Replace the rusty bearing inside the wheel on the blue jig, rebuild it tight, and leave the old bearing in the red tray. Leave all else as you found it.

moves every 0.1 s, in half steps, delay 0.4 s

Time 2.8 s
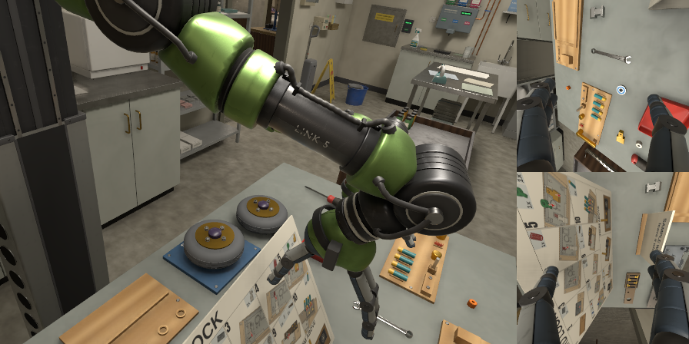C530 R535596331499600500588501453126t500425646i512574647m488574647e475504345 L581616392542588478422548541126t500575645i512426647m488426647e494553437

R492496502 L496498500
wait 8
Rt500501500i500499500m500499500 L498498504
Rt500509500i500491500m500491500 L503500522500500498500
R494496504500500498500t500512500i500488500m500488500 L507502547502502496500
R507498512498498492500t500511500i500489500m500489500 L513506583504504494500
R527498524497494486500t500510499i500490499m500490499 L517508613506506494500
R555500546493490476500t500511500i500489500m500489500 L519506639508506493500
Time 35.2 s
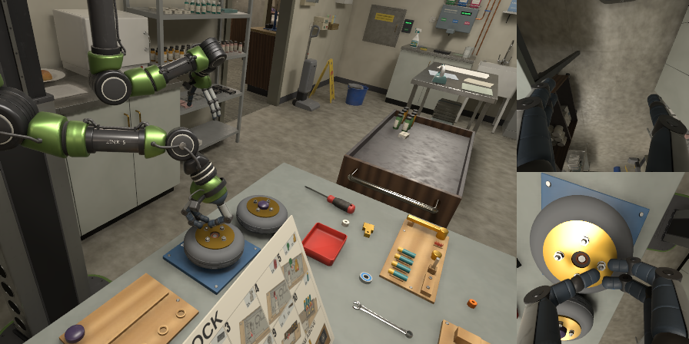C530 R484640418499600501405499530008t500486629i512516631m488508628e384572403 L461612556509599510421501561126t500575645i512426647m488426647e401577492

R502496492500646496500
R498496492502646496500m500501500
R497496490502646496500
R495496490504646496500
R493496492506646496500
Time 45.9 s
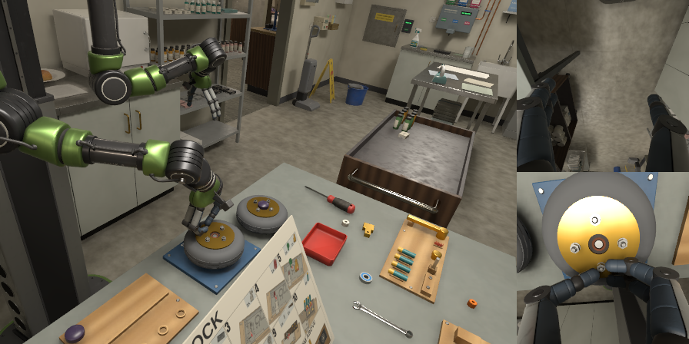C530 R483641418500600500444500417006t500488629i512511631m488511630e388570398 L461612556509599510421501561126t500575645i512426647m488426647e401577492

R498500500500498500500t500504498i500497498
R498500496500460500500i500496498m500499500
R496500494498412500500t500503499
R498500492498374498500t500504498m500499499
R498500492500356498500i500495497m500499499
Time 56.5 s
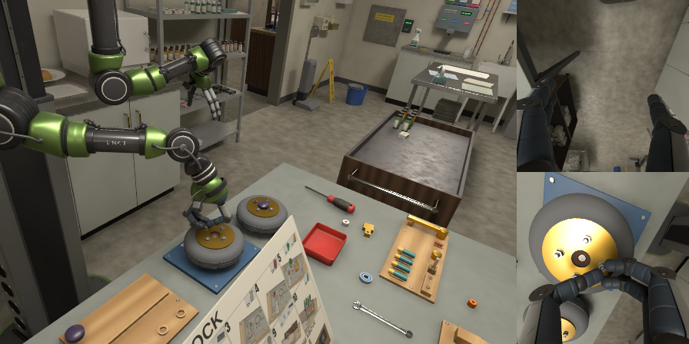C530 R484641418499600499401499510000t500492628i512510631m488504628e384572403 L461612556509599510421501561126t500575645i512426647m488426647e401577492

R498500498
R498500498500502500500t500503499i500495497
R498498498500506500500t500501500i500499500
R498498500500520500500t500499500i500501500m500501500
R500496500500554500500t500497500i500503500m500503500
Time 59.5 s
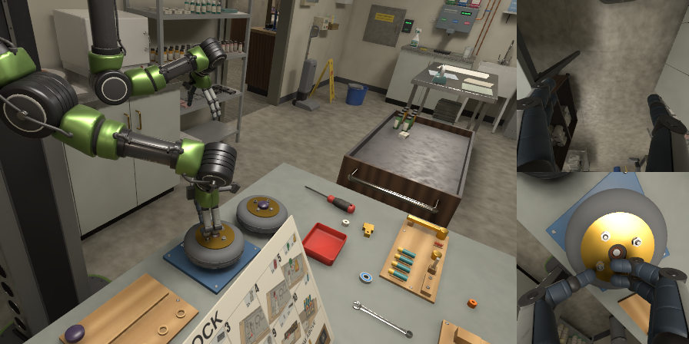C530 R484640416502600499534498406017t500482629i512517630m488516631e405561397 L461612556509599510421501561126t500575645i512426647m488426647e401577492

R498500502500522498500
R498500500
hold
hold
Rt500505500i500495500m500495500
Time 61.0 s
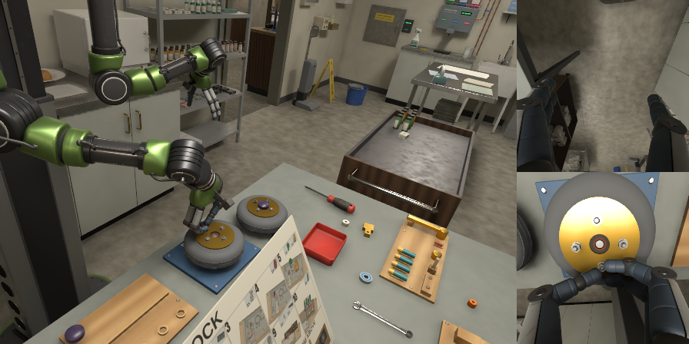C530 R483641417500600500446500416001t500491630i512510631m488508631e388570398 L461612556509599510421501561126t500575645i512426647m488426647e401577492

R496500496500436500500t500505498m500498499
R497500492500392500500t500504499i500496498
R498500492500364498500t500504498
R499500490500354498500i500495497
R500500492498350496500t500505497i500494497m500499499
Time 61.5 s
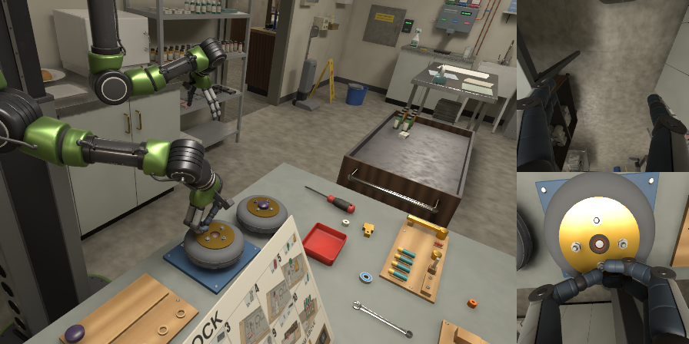C530 R483641417500600500448500415000t500491629i512509631m488506629e388570398 L461612556509599510421501561126t500575645i512426647m488426647e401577492

R500500494498350494500
R500500496497350492500
R502500496495350492500m500499500
R502500498490350493500
R504500500488350495500
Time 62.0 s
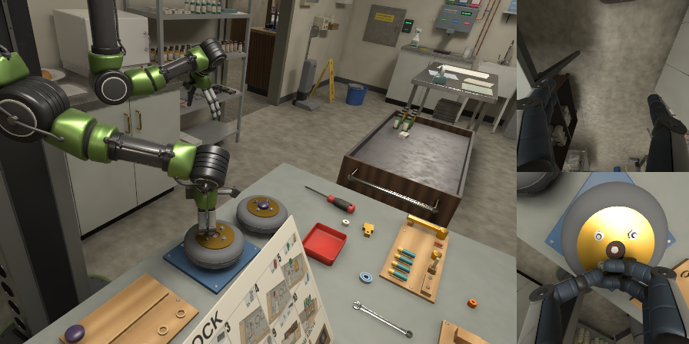C530 R483641416503600499536498407000t500492628i512510631m488504629e405561397 L461612556509599510421501561126t500575645i512426647m488426647e401577492

R504500502488350497500
R502500502488350501500
R502500502486350503500
R502500504486350505500
R500500506488350505500
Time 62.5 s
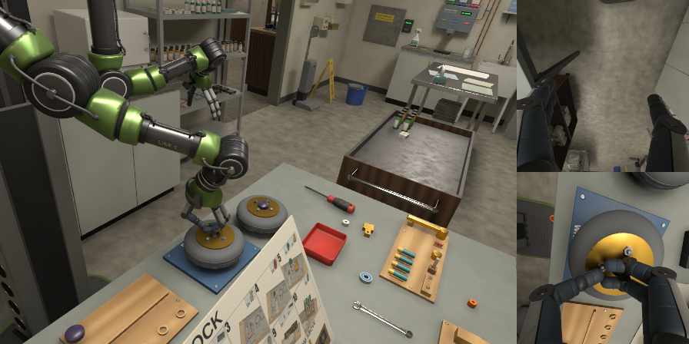C530 R485641415509600502599491490000t500492628i512510631m488504628e418550403 L461612556509599510421501561126t500575645i512426647m488426647e401577492

R498500508490350507500
R496500506492350505500
R494500506494350506500
R492500505496350502500
R492500503496350500500
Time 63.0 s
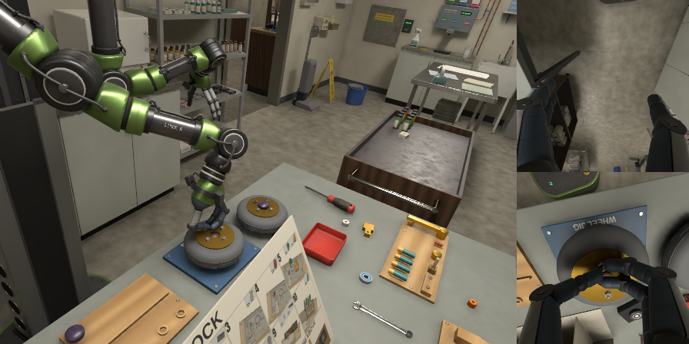C530 R486641416505600502554495584000t500492628i512510631m488503628e415552411 L461612556509599510421501561126t500575645i512426647m488426647e401577492

R490500503498350498500
R490500501498354498500t500504498i500493496
R490500499500362496500
R490500499500374496500
R494500498500410494500
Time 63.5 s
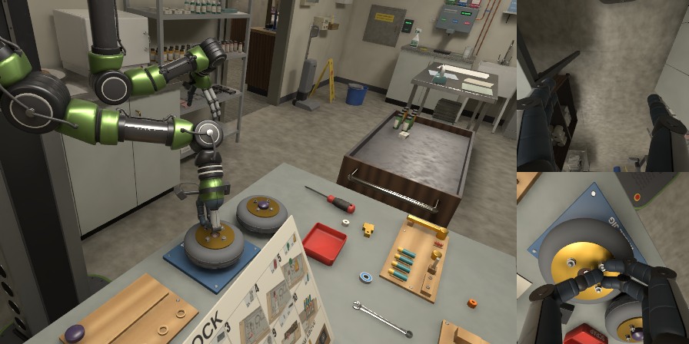C530 R486641418498600501450498587000t500492628i512510631m488503628e397565409 L461612556509599510421501561126t500575645i512426647m488426647e401577492

R496500498500450496500
hold
hold
hold
hold
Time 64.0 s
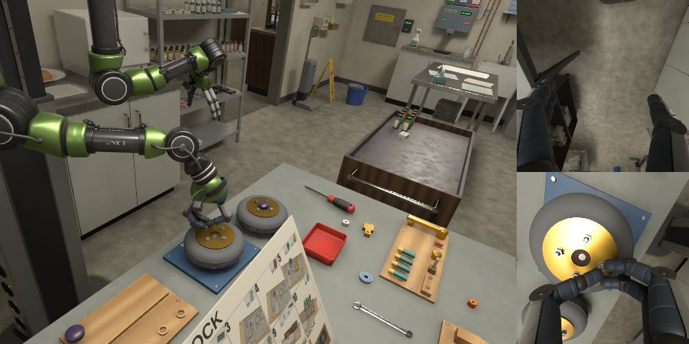C530 R484641418499600499400499509000t500492628i512510631m488503628e384572403 L461612556509599510421501561126t500575645i512426647m488426647e401577492

R496500498500504500500t500503499i500496498
R496498498500514500500t500501500i500499500
R498498498500548500500t500499500i500501500m500501500
R500496500502584500500t500497500i500503500m500503500
R502496498500614500500t500496500i500505500m500505500
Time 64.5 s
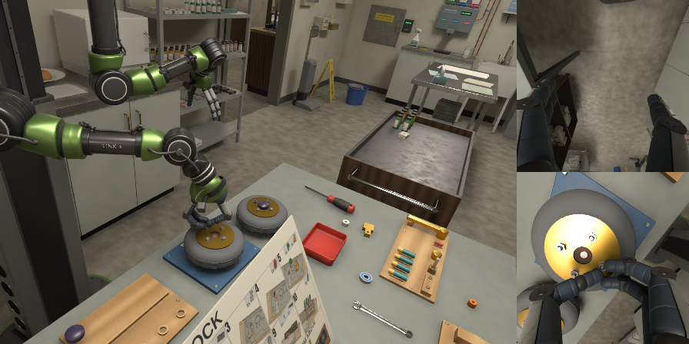C530 R484641418500600499400500501000t500492628i512510631m488503628e383572402 L461612556509599510421501561126t500575645i512426647m488426647e401577492

R504494496500632500500t500493500i500507500m500509501
R506494496498640498500t500491501m500510502
R506494496498642498500t500494501m500508502
R506496494498642498500i500501500m500505501
R502496492500642496500
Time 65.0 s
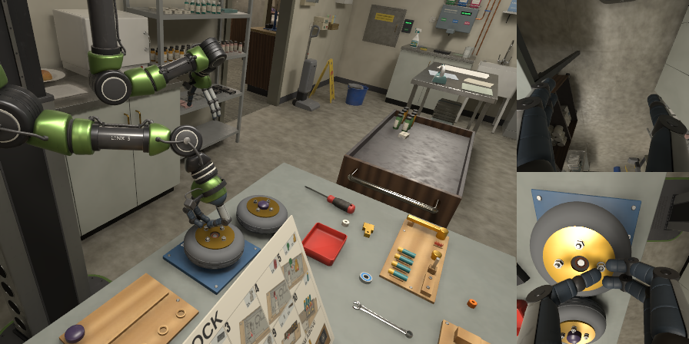C530 R484640418498600500413498548004t500489629i512513631m488507628e386571404 L461612556509599510421501561126t500575645i512426647m488426647e401577492

R500496492502644496500m500502500
R497496490504644494500
R495496490504642494500
R493496492506642496500
R493496492508642497500
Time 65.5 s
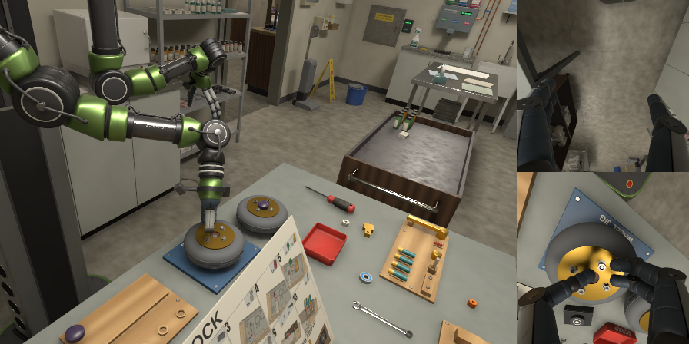C530 R486640417501600501498499600017t500482630i512517631m488516630e403561411 L461612556509599510421501561126t500575645i512426647m488426647e401577492

R492496494508642498500
R490498493508642500500
R490498495510642503500
R488498497510642505500
R488500499510642507500
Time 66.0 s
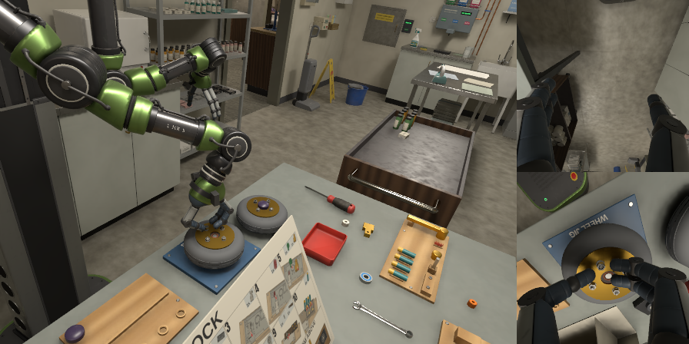C530 R486640416507600502586493550018t500482630i512517631m488517630e418549410 L461612556509599510421501561126t500575645i512426647m488426647e401577492

R488502501508642506500
R490504501505642508500
R490504503506610506500
R494500502504564504500
hold
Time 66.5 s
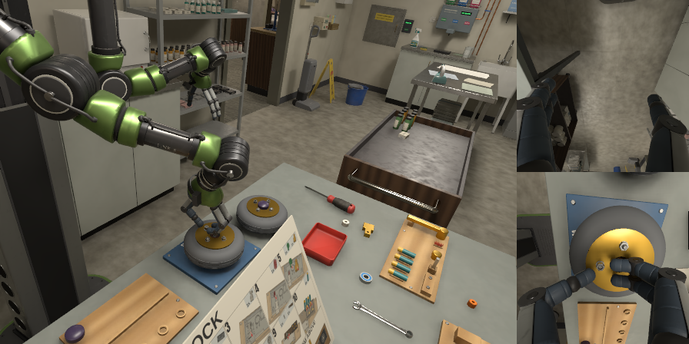C530 R484640415505600500586495450018t500482630i512517631m488517630e417551401 L461612556509599510421501561126t500575645i512426647m488426647e401577492

hold
hold
R496500500
Rt500505500i500494499m500495500
hold
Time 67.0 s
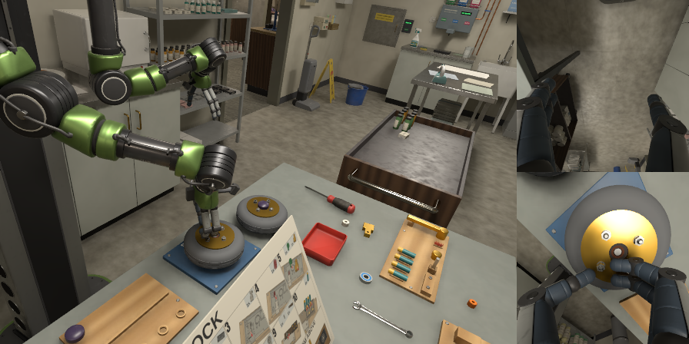C530 R483641416502600500543499410018t500482630i512517631m488517630e407560397 L461612556509599510421501561126t500575645i512426647m488426647e401577492

Rt500505500
Rt500505500i500495500m500495500
Rt500505500i500496500m500495500
Rt500505500i500496500m500495500
Rt500500499i500500501m500495500
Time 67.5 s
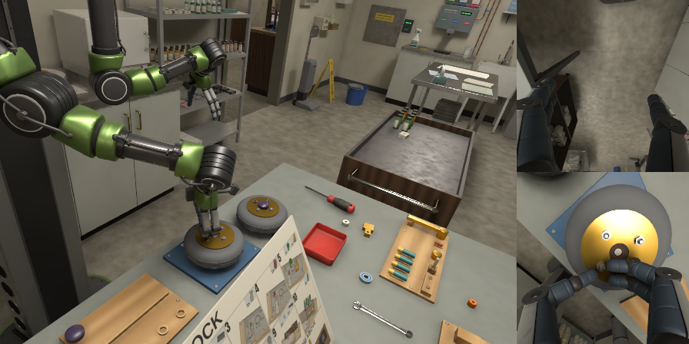C530 R483641416502600500543499410010t500486630i512513630m488513630e407560397 L461612556509599510421501561126t500575645i512426647m488426647e401577492

Rt500499500m500495500
Rt500503498i500498498m500500499
Rt500505498i500497498m500500499
R498498498500486498500
R500498496498444496500i500497499
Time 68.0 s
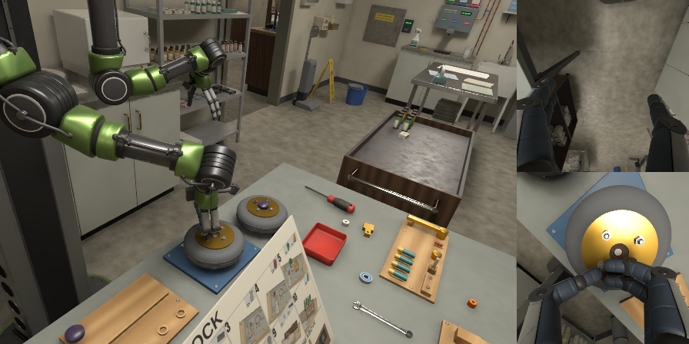C530 R483641416502600500544499410001t500490630i512510631m488507630e407560398 L461612556509599510421501561126t500575645i512426647m488426647e401577492

R502500496497400492500i500496498
R504500496495370492500i500495497m500499499
R504500498495358492500t500504498
R502498498492356496500i500494497m500498499
R502498500490356497500t500505497
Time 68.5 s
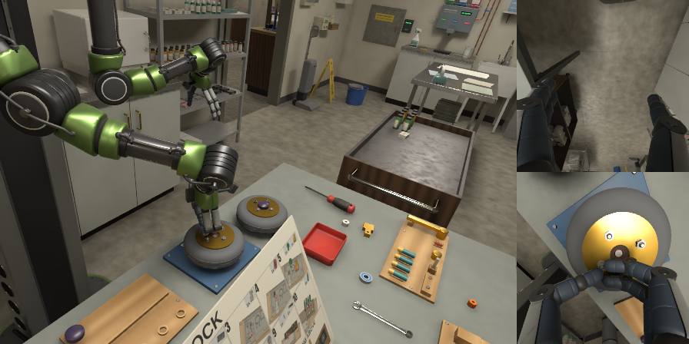C530 R483641415504600500558498419000t500492629i512510631m488506630e408559398 L461612556509599510421501561126t500575645i512426647m488426647e401577492

R502496502488356499500
R502496504488356501500i500495499
R500498506488356503500t500504498
R500498506490356503500i500496499m500501501
R498498506490356505500t500503499i500497499
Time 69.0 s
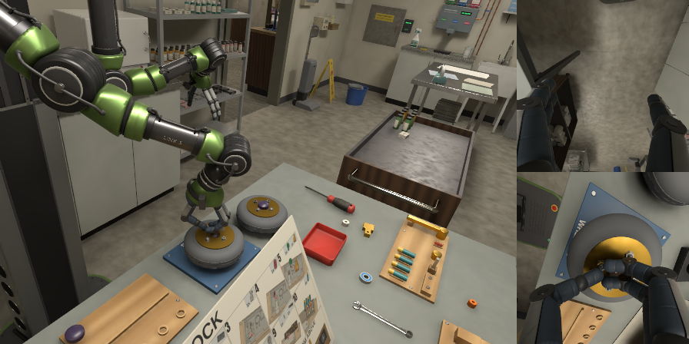C530 R485641415508600502599492508000t500492628i512510630m488504629e420548404 L461612556509599510421501561126t500575645i512426647m488426647e401577492

R498498506492356505500
R496498506494356506500
R494498506496356504500
R492498505496354502500
R492498503498354500500
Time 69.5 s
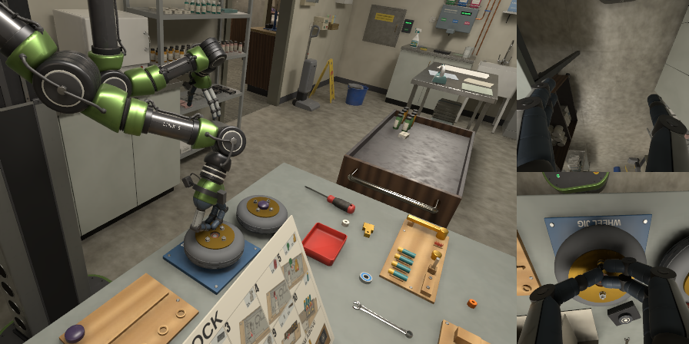C530 R486641417503600502541497591000t500492629i512509630m488505629e415552411 L461612556509599510421501561126t500575645i512426647m488426647e401577492

R490498503498354498500
R490498501500358498500
R490498499502366496500
R490498497502376496500
R494498496502410496500t500504497i500495498m500499499
